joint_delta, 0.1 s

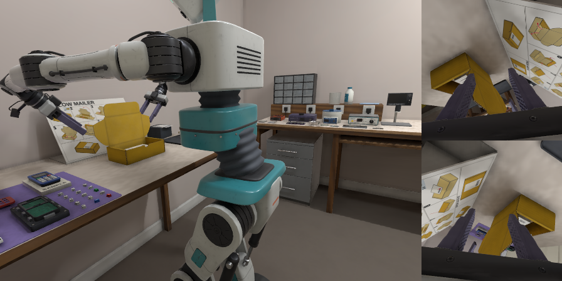R joints 80 24 -64 30 -69 90 -105, 637 -166 153, -1 70 -71, -94 -25 -24, 64. L joints 87 30 -90 37 -46 83 -107, 629 183 156, 1 -71 -71, 94 -24 24, 64. Torso joints 346. Base. Camera -343 623 300, 55 -80 -23, -83 -56 -4

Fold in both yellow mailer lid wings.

R488524502564502485535500 L500516500545498483517500 B500500500
